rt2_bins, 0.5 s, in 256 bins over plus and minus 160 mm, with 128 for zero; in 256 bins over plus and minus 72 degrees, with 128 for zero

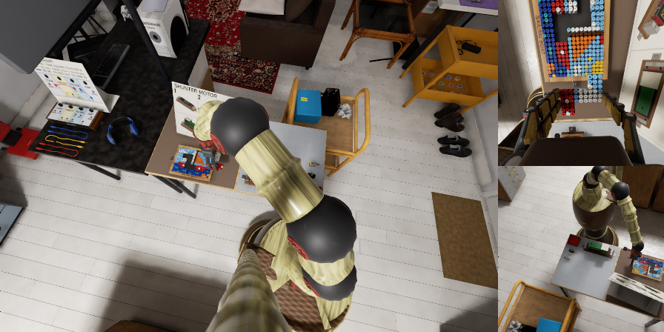R 320 524 92, 0 -1 -100, 98 18 0, 88. Base. Camera 27 221 1003, 33 13 -93, 38 -92 0

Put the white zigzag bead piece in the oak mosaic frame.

0 103 213 114 128 129 128 98 128 128 128
